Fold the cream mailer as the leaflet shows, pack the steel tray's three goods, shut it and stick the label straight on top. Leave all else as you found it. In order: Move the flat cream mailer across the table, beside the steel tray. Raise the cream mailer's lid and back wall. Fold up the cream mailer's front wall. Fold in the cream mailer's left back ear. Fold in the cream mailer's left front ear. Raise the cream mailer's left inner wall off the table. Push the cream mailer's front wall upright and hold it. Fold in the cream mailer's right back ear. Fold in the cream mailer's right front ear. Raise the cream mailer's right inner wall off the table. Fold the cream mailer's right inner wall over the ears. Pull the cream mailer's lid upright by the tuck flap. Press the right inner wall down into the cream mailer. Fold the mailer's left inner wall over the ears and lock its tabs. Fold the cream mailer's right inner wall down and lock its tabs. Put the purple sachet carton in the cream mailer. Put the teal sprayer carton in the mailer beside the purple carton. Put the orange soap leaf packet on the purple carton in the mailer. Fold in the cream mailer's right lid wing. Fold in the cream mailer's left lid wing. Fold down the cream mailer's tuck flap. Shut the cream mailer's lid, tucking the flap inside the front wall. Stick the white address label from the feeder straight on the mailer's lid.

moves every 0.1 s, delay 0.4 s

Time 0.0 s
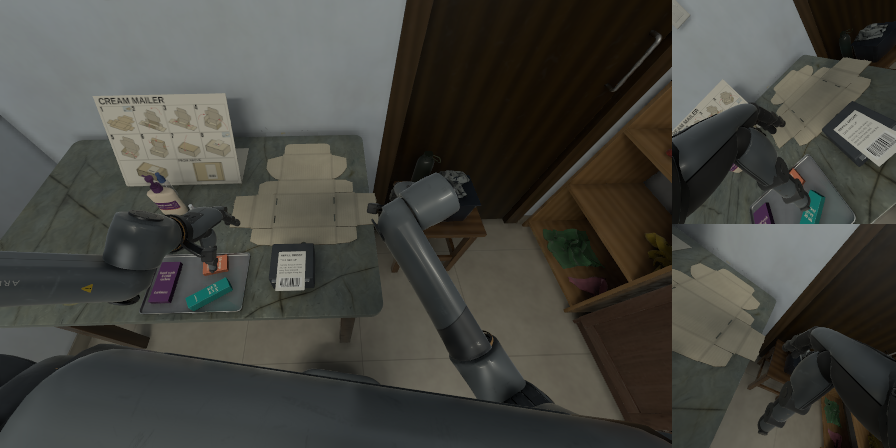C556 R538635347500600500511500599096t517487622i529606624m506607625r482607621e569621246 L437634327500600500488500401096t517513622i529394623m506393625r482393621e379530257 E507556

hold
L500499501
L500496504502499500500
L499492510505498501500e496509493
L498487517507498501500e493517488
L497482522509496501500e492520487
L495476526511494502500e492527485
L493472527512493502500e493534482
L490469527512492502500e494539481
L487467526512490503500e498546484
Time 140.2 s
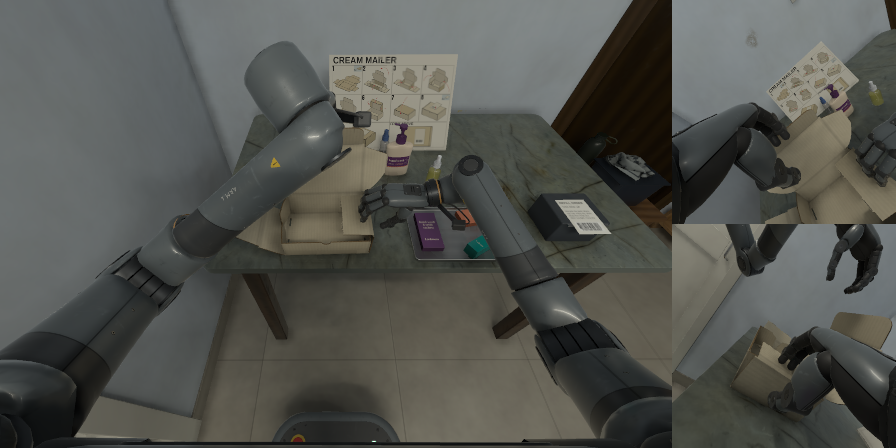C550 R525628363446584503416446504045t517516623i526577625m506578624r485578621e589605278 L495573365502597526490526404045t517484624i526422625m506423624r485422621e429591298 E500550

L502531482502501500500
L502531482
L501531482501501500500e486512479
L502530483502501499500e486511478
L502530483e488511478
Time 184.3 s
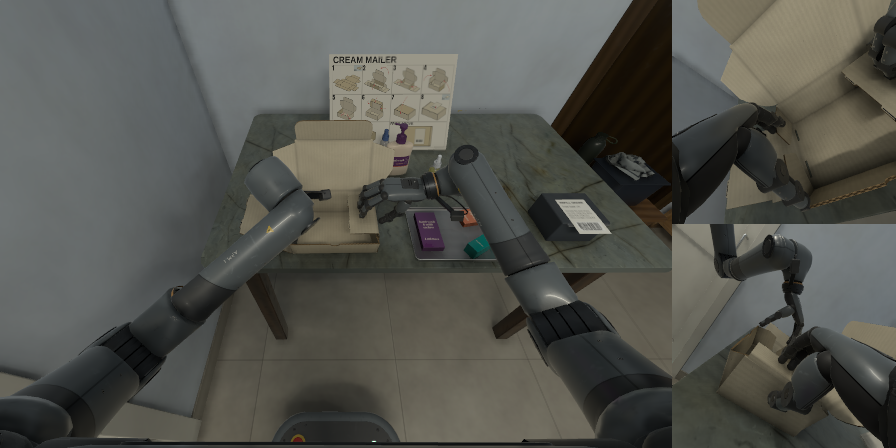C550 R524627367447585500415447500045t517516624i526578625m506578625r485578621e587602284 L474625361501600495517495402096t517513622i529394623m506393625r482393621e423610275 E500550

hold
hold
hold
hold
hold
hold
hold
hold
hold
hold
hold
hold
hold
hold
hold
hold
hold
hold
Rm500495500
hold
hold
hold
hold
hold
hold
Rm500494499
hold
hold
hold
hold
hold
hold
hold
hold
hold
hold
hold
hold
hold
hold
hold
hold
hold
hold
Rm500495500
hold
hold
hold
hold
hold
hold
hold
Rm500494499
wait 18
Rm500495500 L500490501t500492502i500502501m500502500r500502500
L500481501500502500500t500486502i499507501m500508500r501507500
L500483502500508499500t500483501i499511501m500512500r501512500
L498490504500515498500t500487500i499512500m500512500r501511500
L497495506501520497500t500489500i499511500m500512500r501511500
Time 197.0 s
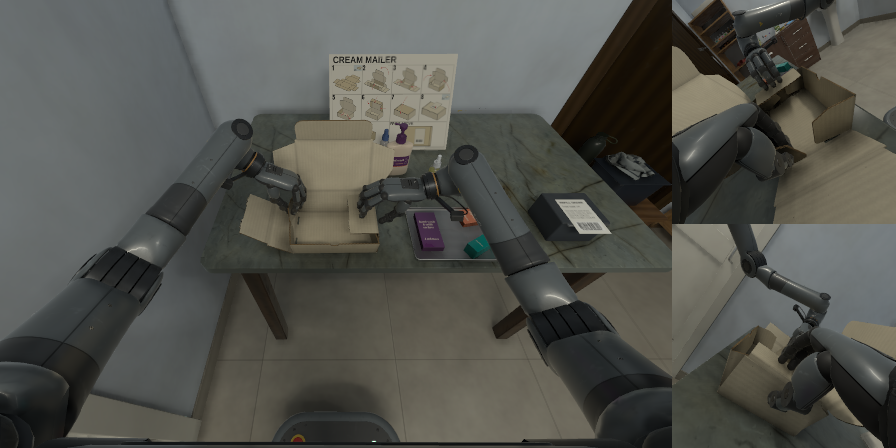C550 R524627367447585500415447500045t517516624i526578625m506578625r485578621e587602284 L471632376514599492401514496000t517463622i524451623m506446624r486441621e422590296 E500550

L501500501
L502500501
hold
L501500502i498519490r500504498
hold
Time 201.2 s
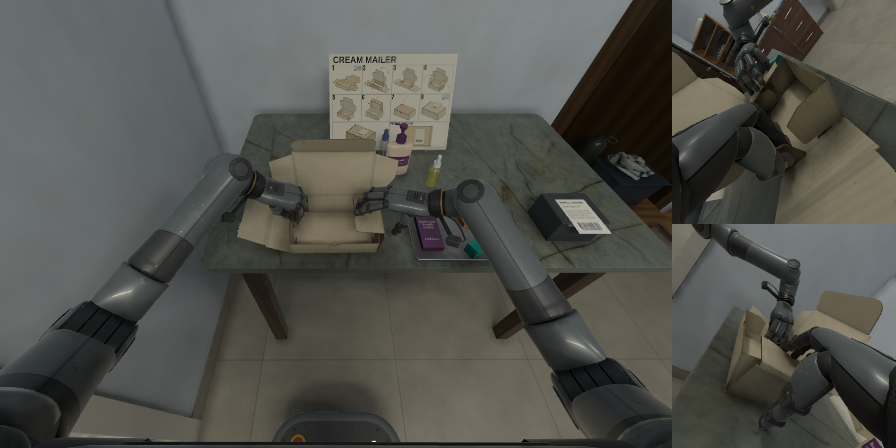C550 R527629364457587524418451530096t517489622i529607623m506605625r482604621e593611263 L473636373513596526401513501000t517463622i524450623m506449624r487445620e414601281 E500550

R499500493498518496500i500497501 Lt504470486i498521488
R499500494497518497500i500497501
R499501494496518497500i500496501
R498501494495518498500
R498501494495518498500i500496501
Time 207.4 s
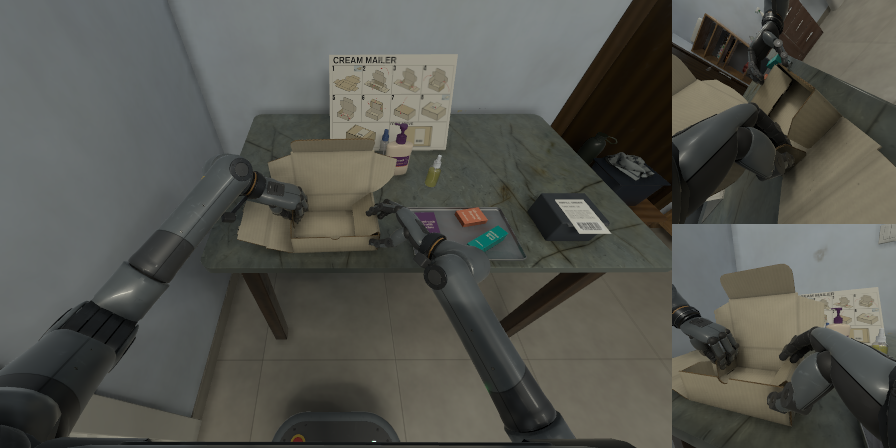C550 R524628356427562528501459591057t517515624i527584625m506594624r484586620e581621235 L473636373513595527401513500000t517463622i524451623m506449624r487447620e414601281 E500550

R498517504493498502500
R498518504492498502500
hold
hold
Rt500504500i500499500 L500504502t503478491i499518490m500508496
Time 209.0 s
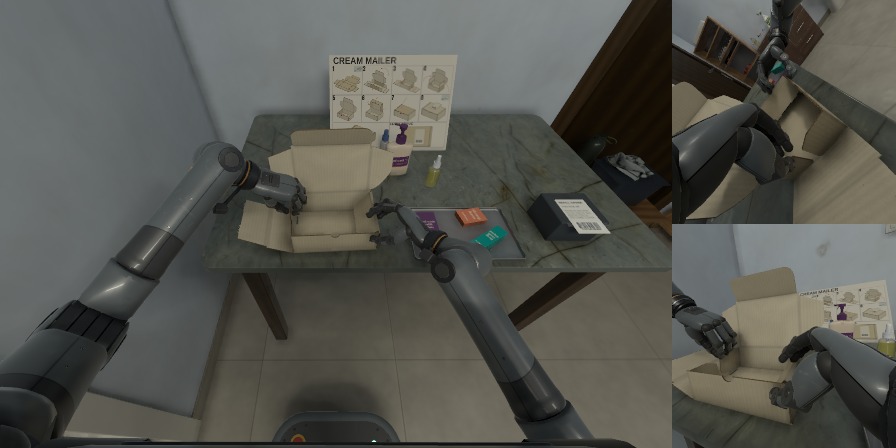C549 R524628357423560523498462592050t517522623i527580624m506595624r484586620e586620238 L471625371513595527401513500009t517469622i524444623m506443624r486441620e411600281 E500550

L459491484490487482500i500499500
L458494486491487482500
Ri500501500 L458500491495488482500
Rt500499500 L459508496500490482500
L462517501504492482500
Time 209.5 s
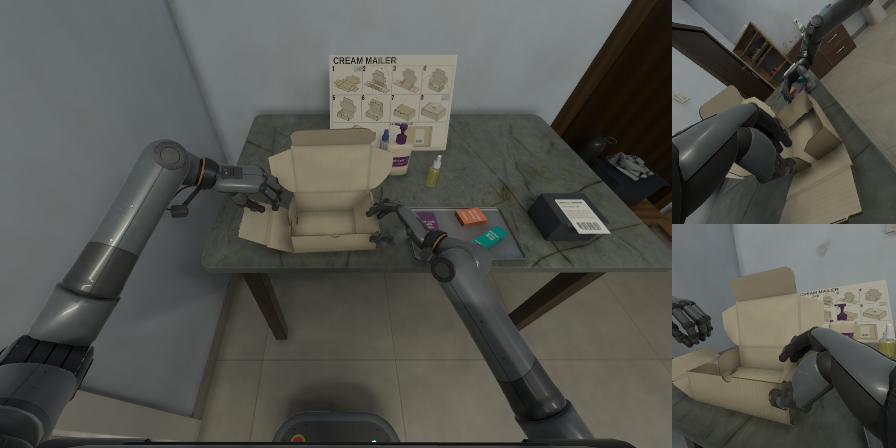C549 R524628357423560523498462592052t517520623i527582624m506595624r484586619e586620238 L457615362530593521408534482018t517471624i525437625m506436625r486436621e403601271 E500550

L467524504505493483500
L481529506503497490500
L493532507501500497500
Rt500493500r500497502 L501533507500502499500
Rt500500501r500496502 L504532506500502499500
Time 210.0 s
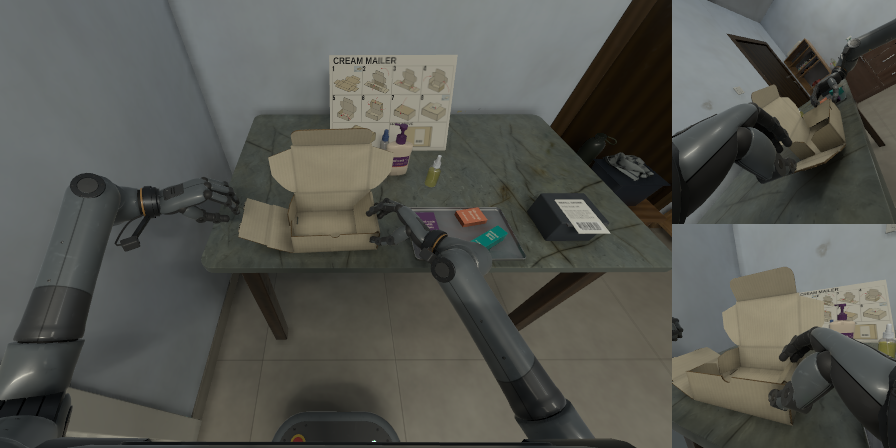C549 R524628357423560523498462592054t517519623i527583624m506595624r484586619e586620239 L436617358556578528429562466018t517470624i525436625m506436625r486436621e402608254 E500550

Rt500502500 L504521505
Rt500501500i500498500m500494501r500497501
Rt500511498i500496500m500493500r500496501 L500503503499500501500
L499502502
Rt500509499 L501501503t500502500i500497500m500497500r500498500
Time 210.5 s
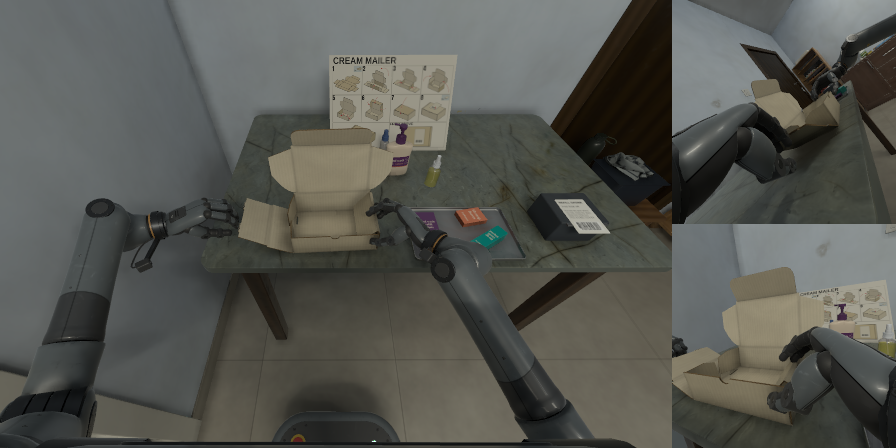C549 R524628357423560523498462592057t517516624i527583624m506595624r484586620e586620238 L434632359562573530434569469018t517470624i525436625m506436625r486436621e407611256 E500550

Rt500504500i500501500m500494501 L509499503t500508500i501492500m500492500r499492500
Rt500501500i500502500 L517496504t500513500i501487500m500487500r499489500
Rm500495501 L524497504t500511500i502484500r499489500
Rt501500500i500502500 L529499504499502500500i502484501
R498518503493499501500t500499500 L531498506499505500500i501490500
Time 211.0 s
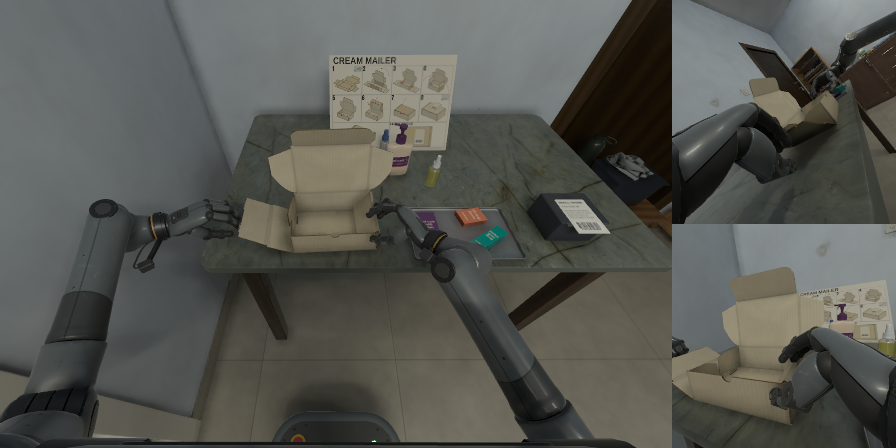C549 R524628357423560523498461592050t517521623i526579624m506595624r484586620e586620238 L434632360561573530434568469020t517471624i525436624m506435625r486435621e408611256 E500550

R499518502 L524492506500508500500i500496500
R498518502i500501500 L521492504500509500500i500499500
R498518502 L522491504500510500500i500501500
L524491505500510500500i500502500
L524492506499509501500i500502500
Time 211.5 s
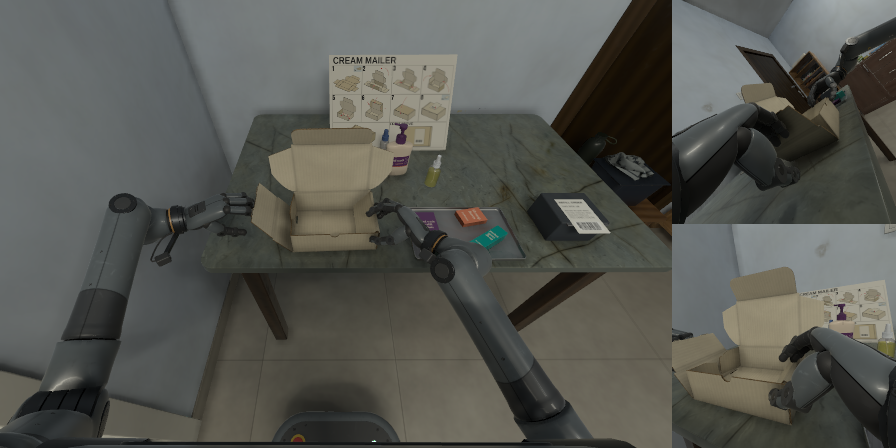C549 R524628357423559524499461592053t517519623i527582624m506595624r484586620e585620238 L448628361564573526433569473047t517484624i527418624m506423625r485422621e411612258 E500550

L522494506499509502500i500502500
L521496507499508502500i500502500
L522498507499506503500
L522501506499505503500
L521505505499503504500i500499501
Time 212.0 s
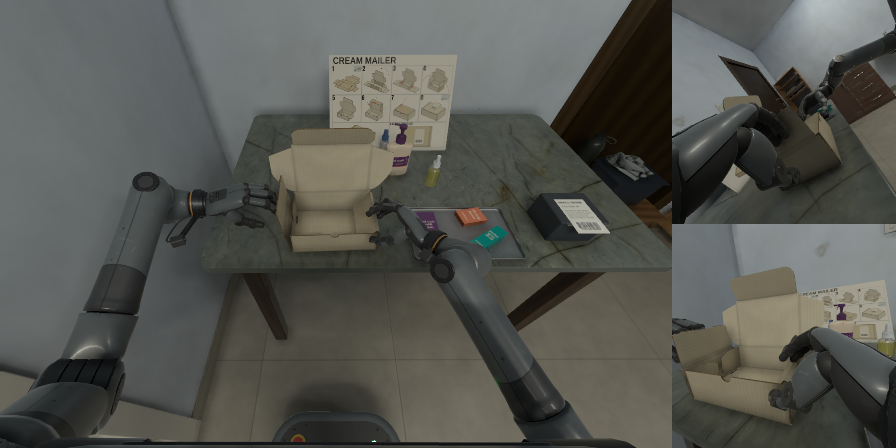C549 R524628357423559524499461592053t517519623i527582624m506595624r484586620e585620238 L459623361566573515428568485046t517484624i527421624m506423625r485422621e412610266 E500550

L520508504499502506500
L518510504499501509500i500495501
Rt500499500 L515512504499500512500i500495501e498495505
L512514504498500515500e495494505
L508515503498500517500i500498500
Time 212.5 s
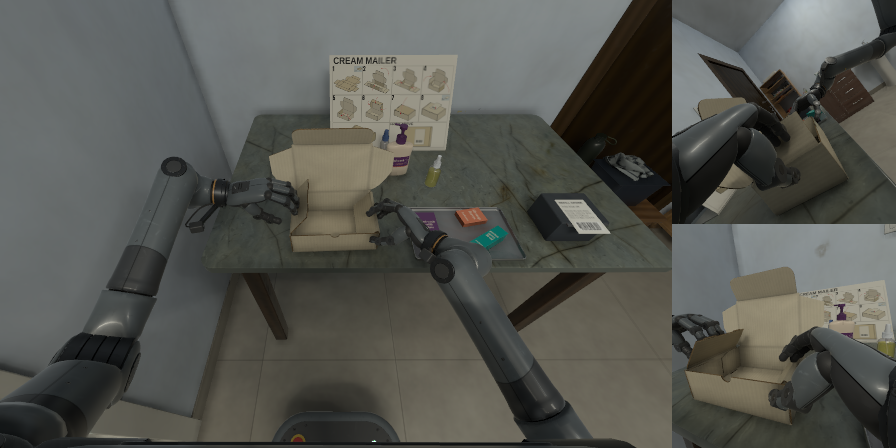C549 R524628357423560524499461592053t517519623i527582624m506595624r484586620e586620238 L471622363562578507422562492043t517484624i526426625m506423625r485422621e416608274 E500550

Rt500493500r500497501 L505516503498500518500i500501500
Rt500494500 L502516503498500518500i500501499m500499501
Rt500505500i500499500r500495501 L499516503498500519500m500499501
Rt500507500i500497500m500493500r500497501 L497515503498500519500
Rt501516498i500494500m500492500r500495501 L495513503498500517500
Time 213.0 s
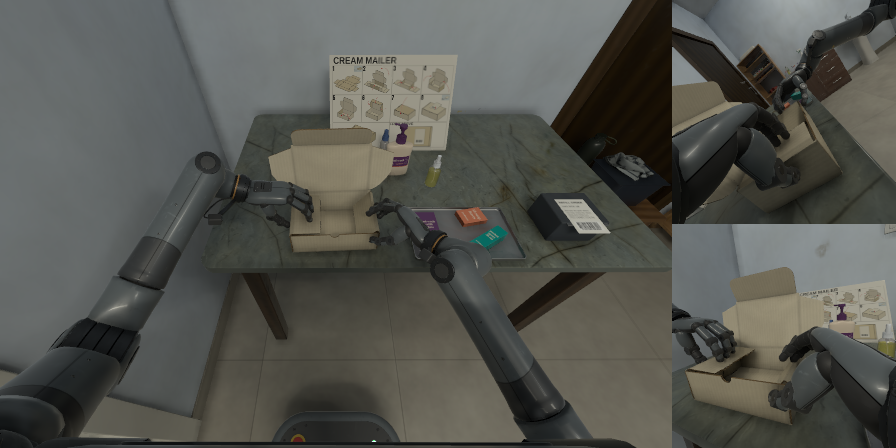C549 R524628357423560524499461592054t517518623i527582624m506595624r484586620e585620238 L476628363541591505409541491045t517484624i526421625m506423624r485422621e415605277 E500550

Rt501515498i500494500m500491500 L495512503499500515500i500501500m500501500
Rt501510499i500498500m500492500 L500513503499500511500
Rt500503500i500502500 L504512503499500507500m500502500
Rt500501500i500503500m500493500 L503509503
Rt499500500i500503500
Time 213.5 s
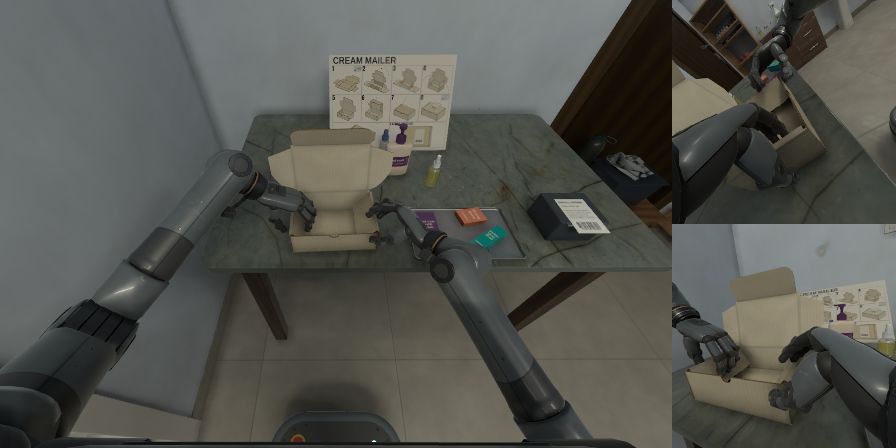C549 R524628357423559524498461592048t517522623i526578625m506595624r484586620e585620238 L474635363509600502401509490046t517484624i526422624m506421625r485422621e414601282 E500550

Rt500499500i500503500m500494500 Lm500502499
Rt500499500
Rt500499500i500502500 Lt500497500i500503501r500503500
Rt500499500 Lt500495500i500505500m500501500r500505500
Rt500499500 Lt500495500i500499500m500500501r500505500
Lt500495500i500498500m500499500r500501500
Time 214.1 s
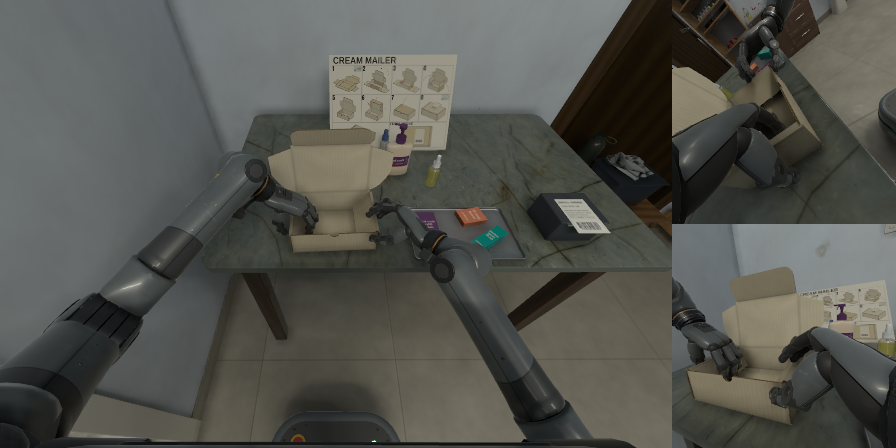C549 R524628357423560524498461592050t517522623i527580625m506595624r484586620e585620238 L474638363500600501401500490045t517484624i526422624m506422625r485422621e415600284 E500550

Lt500496500i500498500r500499500
Lt500496500
Lt500496500
Lt500496500
Lt500496500
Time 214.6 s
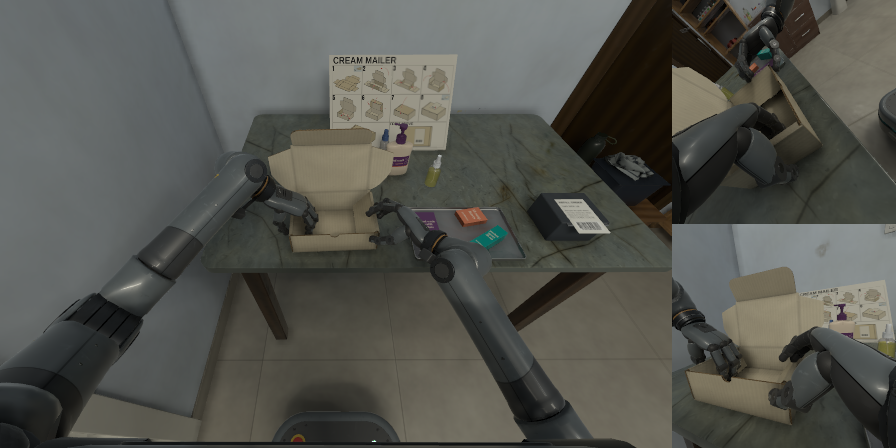C549 R524628357423560524498461592052t517520623i527582625m506595624r484586620e585620238 L474638363500600501401500490040t517479624i526423625m506422625r485425621e415600284 E500550

Ri500501500 Lt500496500
Lt500497500
Lt500496500
Lt501494498i500505499m500502500r500501500
Lt502481493i499513498m500506499r500503499
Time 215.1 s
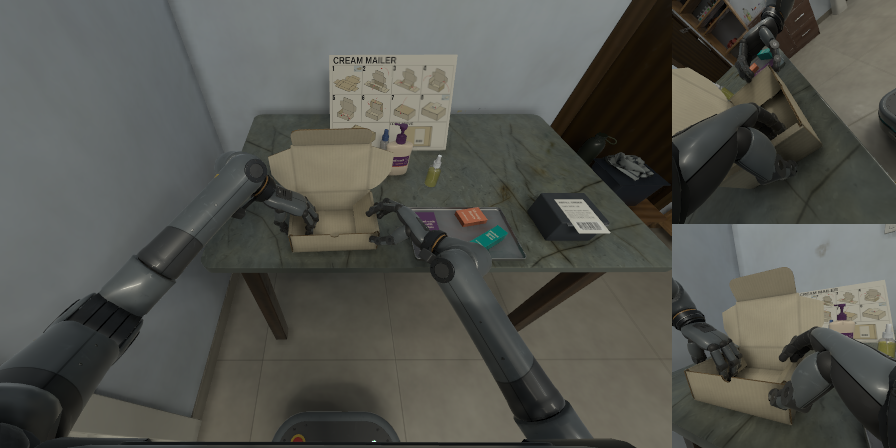C549 R524628357423560524498461592053t517520623i527582625m506595624r484586620e585620238 L474638363500600501401500490034t517473624i526422625m506422624r485423621e415600284 E500550

Lt504469486i498520496m500510498r500506499
Lt504467484i499519495m500510497
Rm500495501 Lt504469485i499515496m500508498r500504500
Lm500506499r500504500
R498518501 L508500502i499511497r500504500
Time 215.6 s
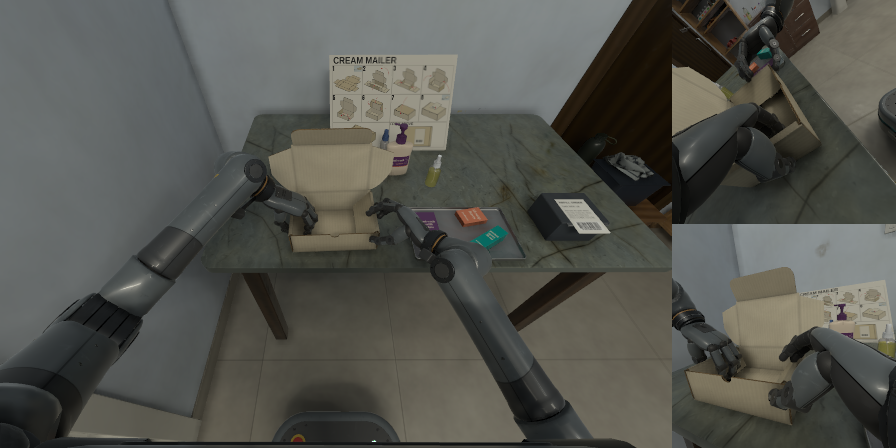C549 R524628357423560524499461592053t517520623i527583624m506595624r484586620e586620238 L474638363500600501401500490018t517464622i525432624m506427623r485426620e415600284 E500550

Lt505473487i499511497m500503500r500504499
Rt500492500r500497501 Lr500504499
L507501502
Rt500492500m500486500r500496501 L506501502m500503499r500502500
Rm500483500 L505501502r500502500
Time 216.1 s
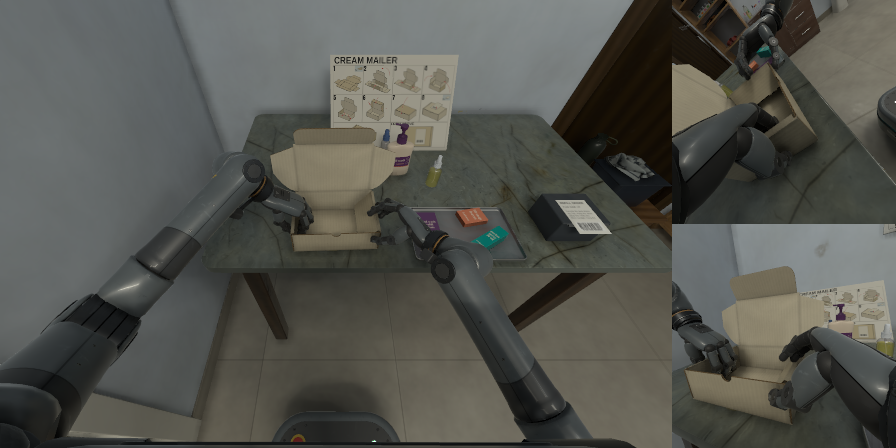C549 R525628357424560524499461592053t517520623i527583624m506596624r484587620e586620238 L473638363499600501401499489005t516458620i525438623m506436622r486432620e415600283 E500550

Rm500481500r501495502 L504501502
R497518501m500479499r501494502 L504500502r500503500
Rm500478498
Rm500477498r500495502 Lt504474486
R501502502500500500500m500476497 L501502502500500500500r500504499
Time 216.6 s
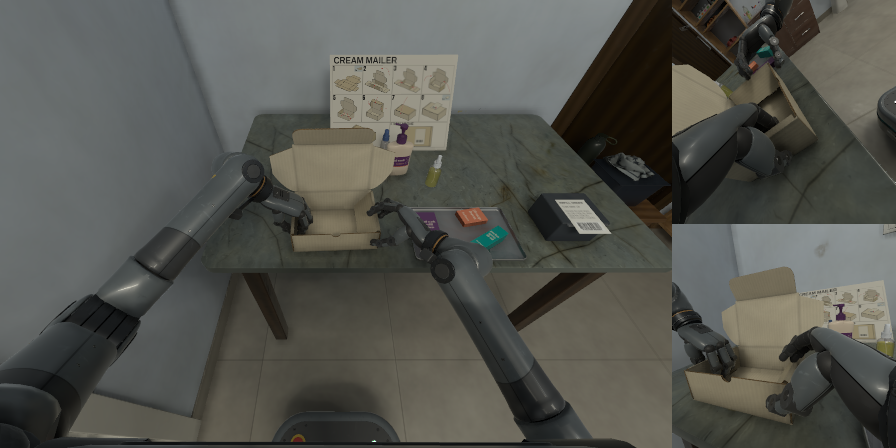C549 R525628357423560524499461592061t517511623i527583624m506594625r484586620e586620238 L473639363500600501401500489004t517457621i525438623m506436622r486435620e414600283 E500550

Rm500475496r500495501 Lm500504498
Rm500478496 Lt505473486i499514494m500507497
Rm500481495r500502501
Rt499502500r500504501 Li499514495
Rt499503500r500505501
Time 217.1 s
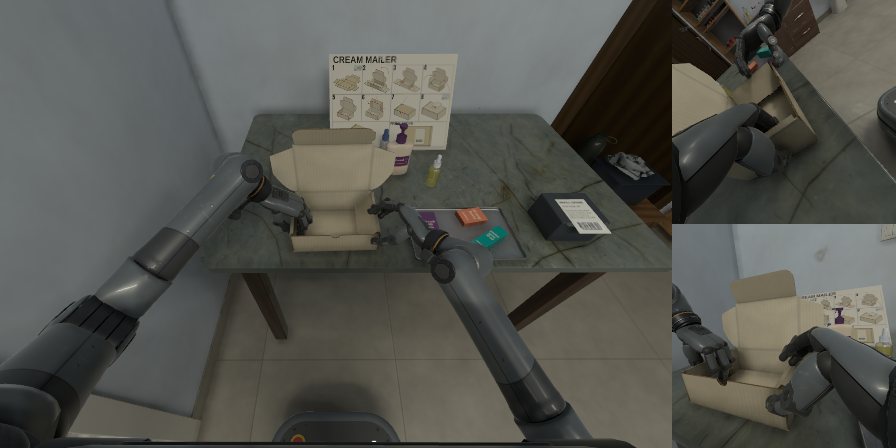C550 R525627358424559527500458591058t517510623i527583624m506585625r485579621e585620237 L472639363500600501401500490004t516457621i525437623m506435622r486435620e414600282 E500550

Rr499506501 Lt505473486
Rt500504500r499508500 Lm500508497
Rr499509500 L503499501499499500500
Rt500504500r499509500 L505498501
Rt500504500m500483495r499509501 L505498501499500500500
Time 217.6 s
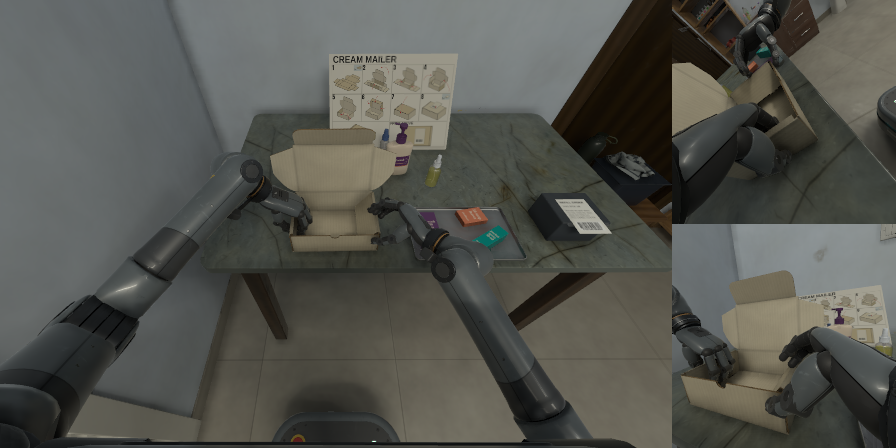C550 R525627358424559526500459591058t516508623i527583624m506583625r485577621e585620237 L472639363500600501401500490004t516457621i525437623m506435622r486434620e414600282 E500550

Rt501505500 L503498501
Rm500484495r499509501 L501499501
hold
Rr499509501 L500500501t505473486i499513495r500506498
Rm500485495r499509501 L498500501
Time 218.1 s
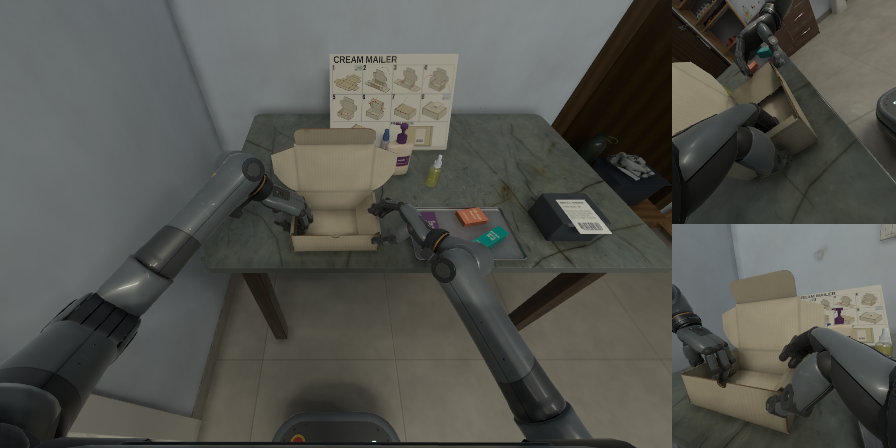C550 R525627358424559526500460591057t516509623i527583624m506582625r484581620e585620237 L473638363499600500401499490004t516457621i525438623m506436622r486435620e414600283 E500550

Rr499509501 L498500501
Rt501505500m500485496r499509501
Rr499509501
Rm500485496r499509501
Lt505475487
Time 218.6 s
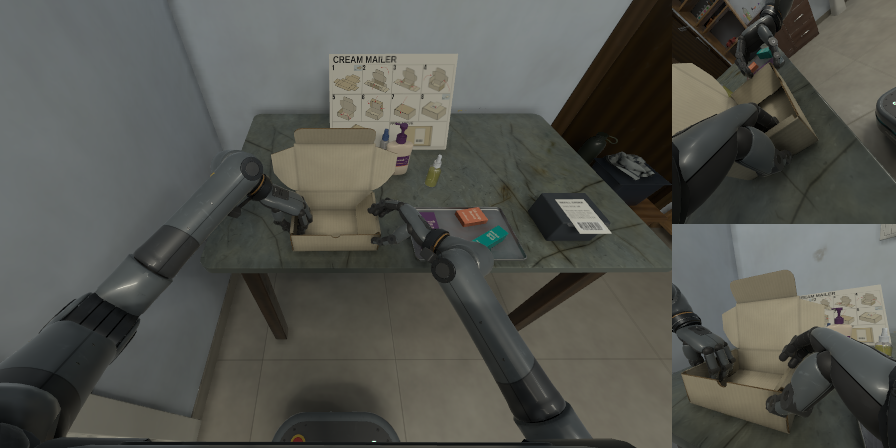C550 R525627358424559526500460591056t517510623i527583624m506582624r484582621e585620237 L472638363500600500401500490003t516457621i525437623m506436622r486435620e414600283 E500550

hold
Rm500486496
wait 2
Rm500486497 L500503501m500509496
L501507501499500501500
L501509500499501502500
R499506501 L501510500500500503500
Rt500503500r500505501 L501512500499500503500
Rr500503500 L501515500t505475488i499512496
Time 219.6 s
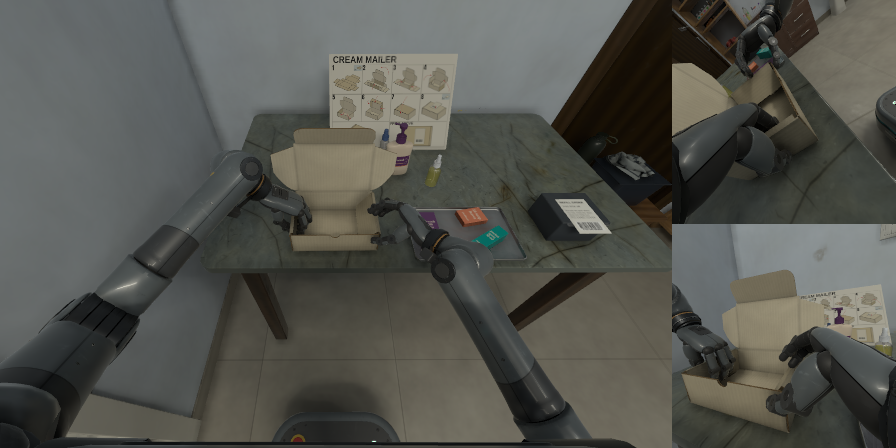C550 R525627358424559526500460591055t517511624i527583624m506583624r484584621e585620237 L472638363499600500401499490004t516457621i525437623m506436622r486435620e414600283 E500550

R500506502r500501500 L501517500498500503500t505471483i499515494m500505499r500503500
Rt501502500m500487497 L501519500
Rr500499500 L501519500498499503500
Rt501501500r500498500 L501519500
Rr500497500 L501519500498500501500
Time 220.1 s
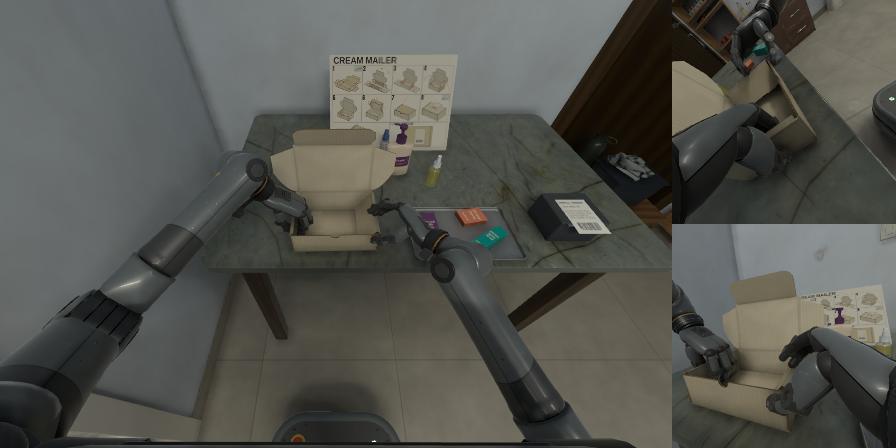C549 R525627358424559526500460591054t517512624i527583624m506582624r484588622e585620238 L472639364496600500400496491003t517457621i525438623m506436621r486436620e415599285 E500550

R500507502r500496500
Rt500500501m500489498r500495500
Rr501494500
Rt499500500r501493500 Lt505471485i499514496r500504499
Rm500490498 L500514500498501499500t504478490i499510497m500503500r500503499
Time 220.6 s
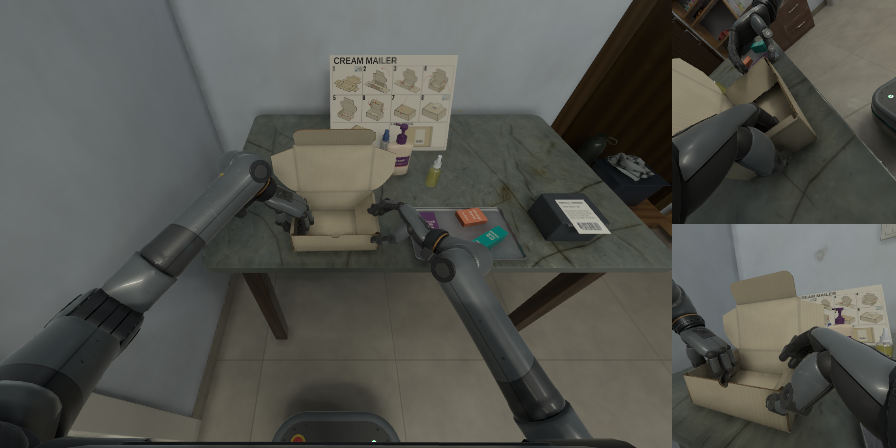C549 R525627358423559526500460591054t517512624i527583624m506582624r484588621e585620238 L473640364494600501401494491003t516457621i525438622m506436622r486435620e415599285 E500550

Rr501493500 L499508499498502495500t503484494i500506499m500501501r500502500
Rm500491498r501492499 L500505499498502498500t503489496i500504499m500500501r500501500
R499508501m500493499 L500502499498501505500t502492498i500502500m500499501
Rr501492500 L501501500t502494498i500502500
Rm500495499 L501500499499500500500t501496499i500502500
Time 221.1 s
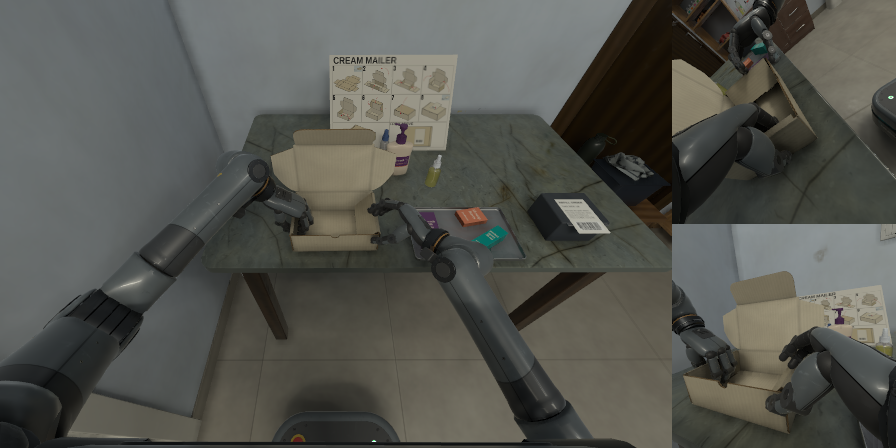C550 R525626358423559526500459591055t517510624i527583624m506580624r484586621e585620238 L472639363498600500400498492004t516457621i525437623m506436623r486435621e415599284 E500550

Rt500503499 L500499499500500494500t501497499i500502500r500501500
Rm500496499 L499500500500501490500t501496499
Rm500497499 L499500500500501493500
Rm500498500 L500500501500500497500t500497499
Rm500499500
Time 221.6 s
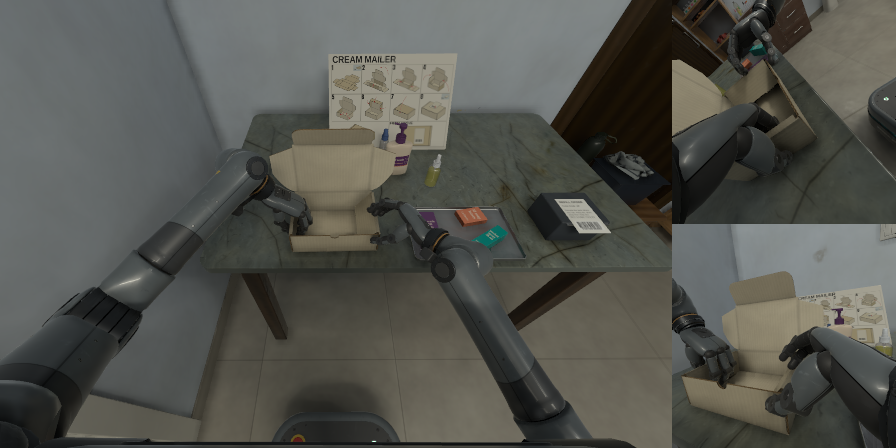C550 R525626358423559526500459591055t517509624i527583624m506579624r484583621e585620237 L472639363496600499400496493007t516458622i525436624m506434624r486434621e415599285 E500550

Rm500499500
Rm500499500 Lt500496499
Rt499503501m500499500 Lt502486495i499508497m500503499r500503499
Rm500501500 Lt504475488i499515495m500507498r500504499
Lt505469483i498519493m500509497r500506498
R499507501
Rt500503500m500501501 Lt505470483i498519493
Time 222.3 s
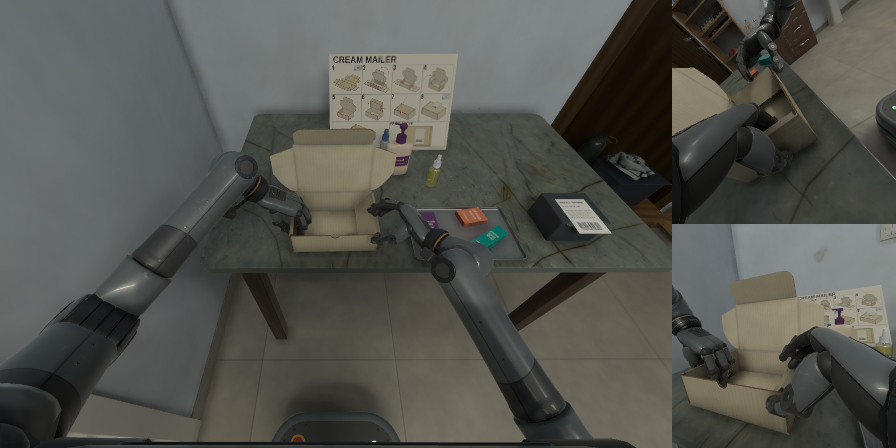C550 R525626358423559526500459591055t517510623i527583624m506580624r484583621e585620237 L472639363505600499400505493006t516458622i525436624m506434624r486434621e414600283 E500550

hold
Rm500501501 Li498519492
Rm500501500
hold
L501504501500500501500
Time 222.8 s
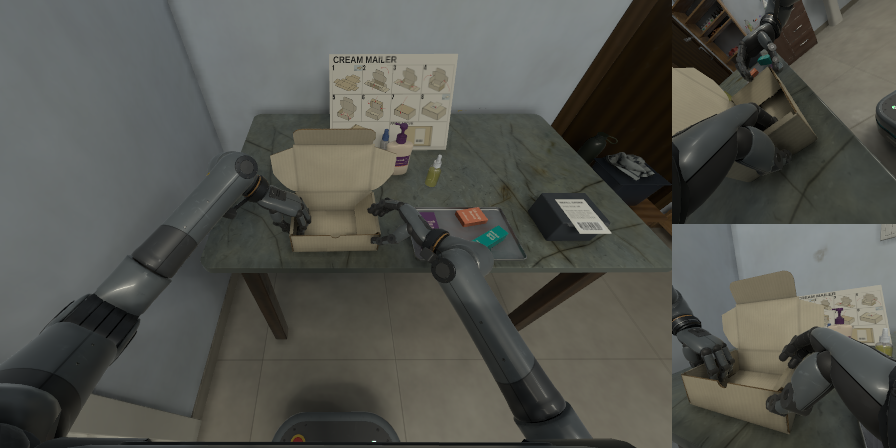C550 R525626358424559526500459591056t517511624i527583624m506582624r484583621e585620237 L472639363505600499400505493003t516456622i525437624m506435624r486435621e414600283 E500550

L500508500501499502500
Rm500501500 L500509500501499502500
Rt500502499 L500512500500500503500
R500507502 L501514501
L501517501499500503500t506469482i499518493r500505499
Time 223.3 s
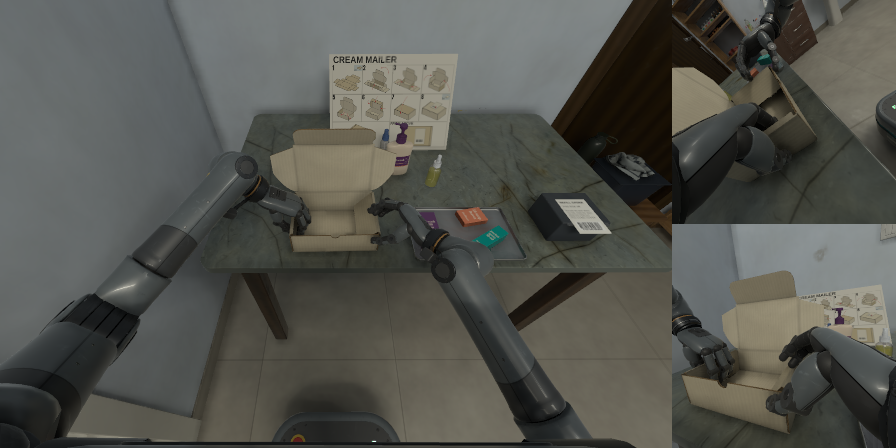C550 R525627358423559526500460591056t517511624i527583624m506582624r484583621e585620237 L472639363504600499400504493003t516456622i525437624m506436624r486435621e414600283 E500550

L500519501498500503500
L500520501498500504500
Rt500499500 L500521501
L500521501
Rm500498500r500494499
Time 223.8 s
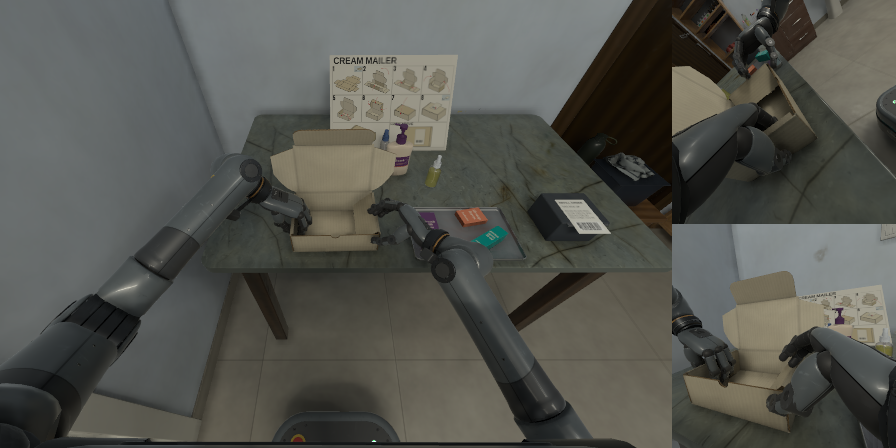C549 R525627358424559526500459591055t517512623i527583624m506584624r484583621e585620238 L472640364501600502400501493003t516456622i525437623m506436623r486435621e414600284 E500550

Rt500499500
hold
Rm500497500r500498500
Rr500499500
Rm500496500r500501500 L500519500497500504500
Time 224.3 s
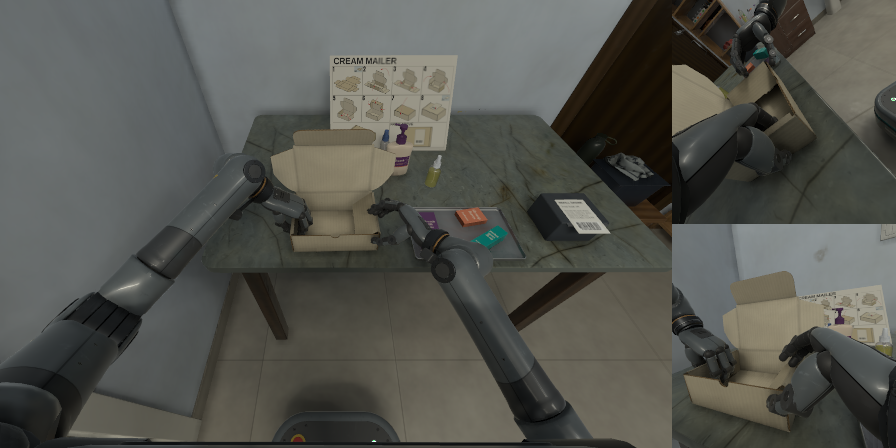C549 R525627358423559526500459591056t517512623i527583624m506585624r484582621e585620238 L472640364499600502400499493003t516456622i525438623m506436623r486436621e415600285 E500550

L500516500496500506500
Rm500495500r500502501 L500517500495500508500
R499507504r500503501 L499519500496500509500
Rr500504501 L499520500497500508500
Rm500495500 L499521500498500508500
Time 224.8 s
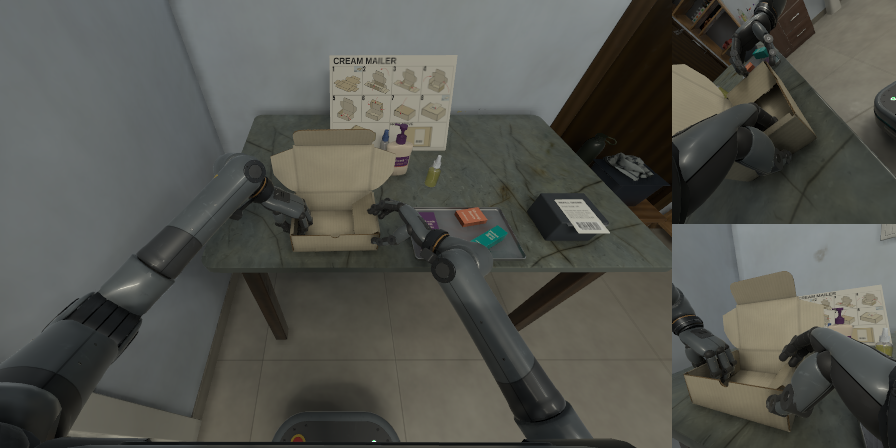C549 R525627358423559526500460591056t517511623i527583624m506585624r485579620e585620238 L472640364497600501400497493003t515457622i525438623m506436623r486436621e415599285 E500550

Rm500494500r500505501 L499521500498500509500
Rr500505501 L499521500497500509500
Rt500499501r500505500 L498521500497500509500
L498521500497500509500
Rm500494499 L497521500
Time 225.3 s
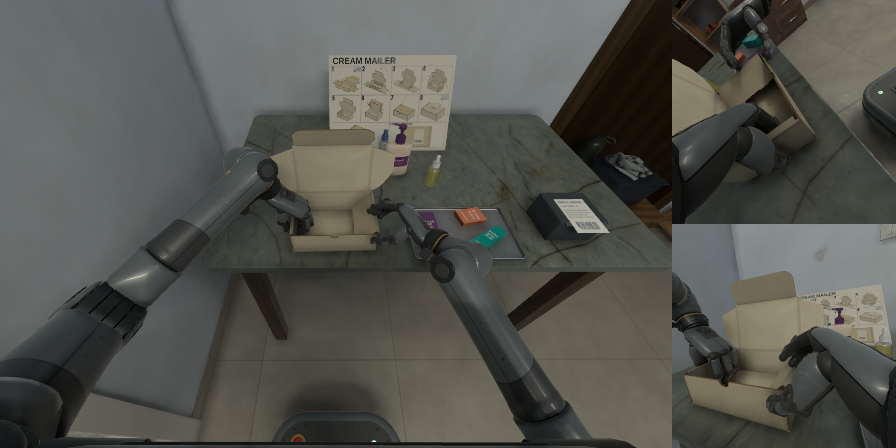C549 R525627358423559526500460591056t517511623i527583624m506585625r484580621e585620239 L472640364486599499401486493003t515457622i525439623m506437622r486436620e416598288 E500550

Rm500494499r500502500
Rm500494499 Li499514496r500503499
Rr500501500
Rm500493499
Rr500500501
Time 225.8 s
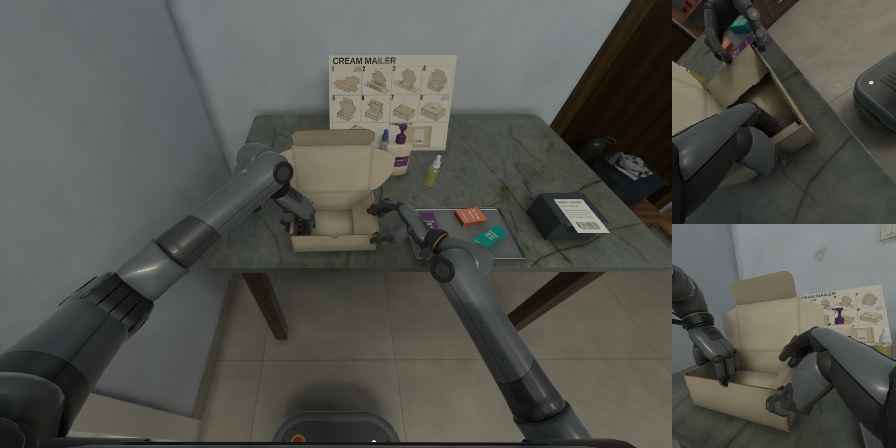C549 R524627358423559526500459591057t516510624i527583624m506584625r484585621e585620238 L473640364474597498404474493004t515459622i525440622m506438622r486438620e418596291 E500550

R500507503i500499500m500494499
R504503503t500504499i500495500r500495500 L496518500t506473487i499510497m500503499r500502500
R511497502t500504500m500494500 L496514499t505478490i499507498m500501500r500501500
R519492501t500504500m500495500 L496512499498499499500t504482493i500505499m500500501
R526489501t500501500i500499500m500501500r501494500 L496510499498499495500t503485494i500504500m500500501r500501500
R527484502499500497500t500506500i500497500m500500499r500498500 L496509499499500493500t503487495i500503500m500499501r500500501
R522477503498500492500t501509499i500494500m500498500r500499500 L496507499499500492500t503488496i500503500
R511467505498501484500t500499500i500500501m500499500 L496506499499500491500t503489497r500501500
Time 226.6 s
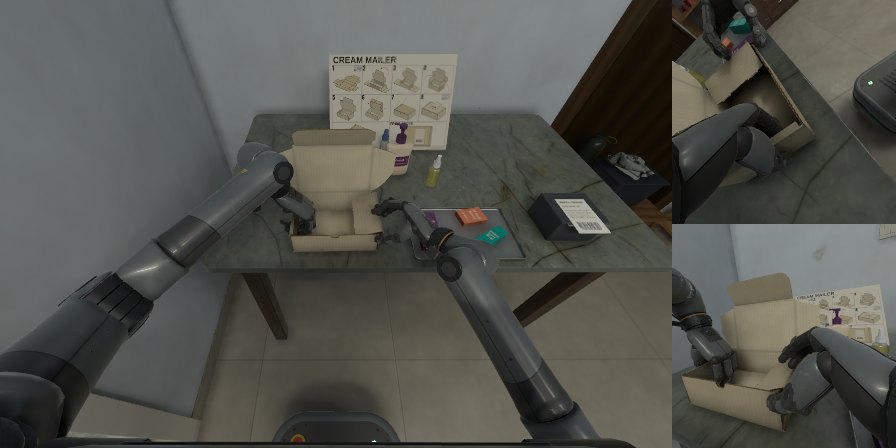C550 R528625357423559525500461592050t517513624i526578625m506580625r484581621e587619237 L473640363475597498404474493004t515459622i525439622m506438622r486438620e418596290 E500550

R499457508498502476500t500498500i500502500m500498500 L496505499500500491500t502491497r500503499
R489453510498503474500m500499500 L497504499500500492500
R481456511498503476500t500499500 L497503499500500493500t502493498
R472459512498502480500 L498503499500500494500
R463463512499502483500 L498503499500500495500
